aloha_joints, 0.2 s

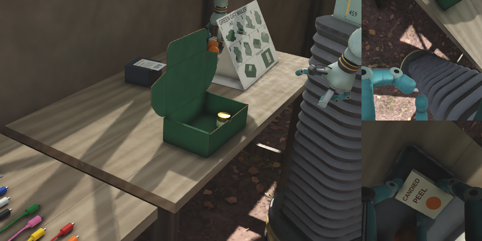R joints 68 88 -128 45 -62 55 -15, 151 -825 810, -6 -13 -99, -58 81 -7, 63, tips 0 -42 146, 33 18 146, -33 18 146. L joints 86 58 -100 131 -115 68 -26, 385 159 952, 7 -40 -91, 16 -90 41, 84, tips 0 112 126, 16 -9 108, -16 -10 108. Torso joints 408. Base. Camera 1333 1066 1539, -41 -78 -48, -89 44 5
[1.508, 1.010, -1.738, 2.278, -2.013, 1.181, -0.452, 0.59, 0.000, 0.112, 0.126, 0.016, -0.009, 0.108, -0.016, -0.010, 0.108, 1.183, 1.529, -2.241, 0.780, -1.089, 0.954, -0.270, 0.44, 0.000, -0.042, 0.146, 0.033, 0.018, 0.146, -0.033, 0.018, 0.146, 0.408, 0.000, 0.000, 0.000]

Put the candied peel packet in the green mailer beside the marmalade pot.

[1.508, 1.012, -1.738, 2.280, -2.014, 1.181, -0.452, 0.59, 0.000, 0.113, 0.127, 0.016, -0.010, 0.108, -0.017, -0.009, 0.108, 1.338, 1.668, -2.050, 0.930, -1.535, 1.143, -0.159, 0.34, 0.000, -0.034, 0.145, 0.021, 0.012, 0.143, -0.021, 0.012, 0.143, 0.408, 0.000, 0.000, 0.000]
